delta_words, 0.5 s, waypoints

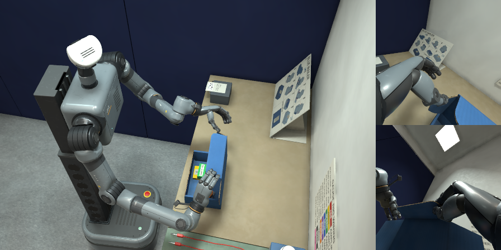R 69 1354 856, 53 3 85, 10 -99 -2, 0, tips 20 41 122, 24 55 126, 6 54 125, -13 51 123. L 136 1355 1129, 58 60 -55, -69 1 -72, 56, tips 16 -8 123, 27 -80 125, 6 -81 124, -16 -81 121. Base. Camera 2406, -2 77 64, 100 2 0

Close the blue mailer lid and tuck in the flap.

R right 3 down 17 tipnear 2 tipright 11t500519491i498480492m500491497r501491496 L left 2 up 40 near 40 tipaway 16 cw 17 tipleft 3 close 4t501496500i500501500m500500500r500500500 B500500500
